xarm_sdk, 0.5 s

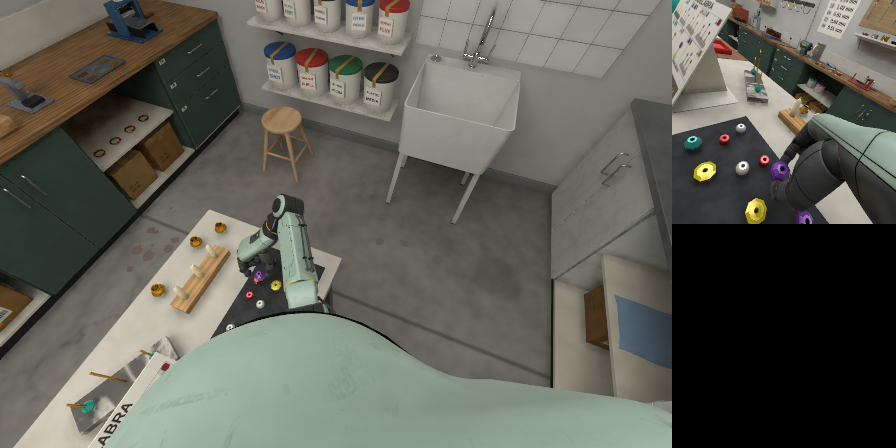R 554 76 88, -25 5 -97, 21 98 0, 15, tips 20 33 149, 21 80 150, 8 53 80, -14 50 71. Base. Camera 97 -23 953, 53 -18 -83, -32 -95 0
arm.set_servo_cartesian([554.4, 76.3, 88.1, -179.9, -14.6, 168.1])
arm.set_gripper_position(108)
arm.move_thumb(19.7, 32.9, 148.7)
arm.move_index(20.6, 79.9, 150.1)
arm.move_middle(7.8, 53.3, 80.4)
arm.move_ring(-13.5, 50.4, 71.4)
base.move(0.0, 0.0, 0.0)

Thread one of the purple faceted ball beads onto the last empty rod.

arm.set_servo_cartesian([518.7, 187.8, 122.8, -180.4, -15.1, 176.8])
arm.set_gripper_position(2)
arm.move_thumb(20.4, 38.9, 147.6)
arm.move_index(21.3, 74.4, 149.0)
arm.move_middle(7.8, 53.4, 80.4)
arm.move_ring(-13.5, 49.6, 72.1)
base.move(0.3, 0.0, 0.0)
